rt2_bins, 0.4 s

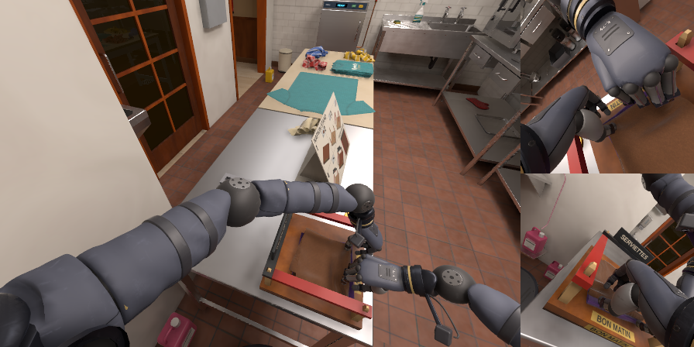R 379 -175 68, 4 34 -94, 11 93 34, 8, tips 15 31 124, 15 63 125, 7 43 74, -10 40 66, -22 39 59. L 485 -189 68, 3 24 -97, 11 96 24, 8, tips 15 -31 125, 15 -63 125, 7 -43 74, -10 -40 66, -21 -39 60. Base. Head 14 45. Camera 129 19 696, 69 17 -71, 24 -97 0

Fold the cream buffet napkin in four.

0 126 115 133 128 128 128 235 128 128 128 128 128 128 128 128 128 128 128 128 128 128 128 127 116 134 116 130 128 235 128 128 128 128 128 128 128 128 128 128 128 128 128 128 128 128 128 128 128 128
